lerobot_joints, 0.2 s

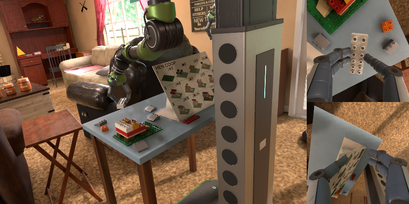R joints 56 -10 131 43 -111 114, 301 -419 341, 0 0 -100, -86 -50 0, 42, tips 0 -30 145, 12 30 146, -12 29 147. L joints -10 -11 95 -35 -64 -113, 422 213 120, -1 -2 -100, 70 72 -2, 25, tips 0 21 144, 12 -21 146, -12 -21 146. Torso joints 796. Base. Camera -513 735 462, 75 -58 -33, -64 -76 -13
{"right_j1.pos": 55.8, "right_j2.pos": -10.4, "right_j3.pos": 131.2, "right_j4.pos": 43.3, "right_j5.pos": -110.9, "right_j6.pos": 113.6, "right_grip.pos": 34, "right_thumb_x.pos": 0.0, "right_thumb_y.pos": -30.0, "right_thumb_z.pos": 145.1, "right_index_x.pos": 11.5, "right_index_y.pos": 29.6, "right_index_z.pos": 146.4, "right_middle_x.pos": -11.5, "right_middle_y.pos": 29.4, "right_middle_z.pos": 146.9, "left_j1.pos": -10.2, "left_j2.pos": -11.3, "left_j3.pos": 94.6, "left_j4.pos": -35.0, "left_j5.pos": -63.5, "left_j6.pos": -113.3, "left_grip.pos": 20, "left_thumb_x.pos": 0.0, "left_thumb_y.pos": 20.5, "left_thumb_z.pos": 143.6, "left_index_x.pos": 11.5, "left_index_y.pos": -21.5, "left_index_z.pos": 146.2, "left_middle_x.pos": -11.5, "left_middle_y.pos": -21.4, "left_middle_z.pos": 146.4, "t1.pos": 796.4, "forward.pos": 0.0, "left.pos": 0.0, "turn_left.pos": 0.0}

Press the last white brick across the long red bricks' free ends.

{"right_j1.pos": 55.8, "right_j2.pos": -10.4, "right_j3.pos": 131.2, "right_j4.pos": 43.2, "right_j5.pos": -110.8, "right_j6.pos": 113.6, "right_grip.pos": 34, "right_thumb_x.pos": 0.0, "right_thumb_y.pos": -29.8, "right_thumb_z.pos": 145.0, "right_index_x.pos": 11.5, "right_index_y.pos": 29.1, "right_index_z.pos": 147.1, "right_middle_x.pos": -11.5, "right_middle_y.pos": 29.3, "right_middle_z.pos": 147.0, "left_j1.pos": -11.5, "left_j2.pos": -16.2, "left_j3.pos": 99.3, "left_j4.pos": -37.5, "left_j5.pos": -71.4, "left_j6.pos": -102.5, "left_grip.pos": 8, "left_thumb_x.pos": 0.0, "left_thumb_y.pos": -8.0, "left_thumb_z.pos": 129.1, "left_index_x.pos": 11.5, "left_index_y.pos": 4.5, "left_index_z.pos": 135.2, "left_middle_x.pos": -11.5, "left_middle_y.pos": 4.7, "left_middle_z.pos": 135.4, "t1.pos": 796.4, "forward.pos": 0.0, "left.pos": 0.0, "turn_left.pos": 0.0}
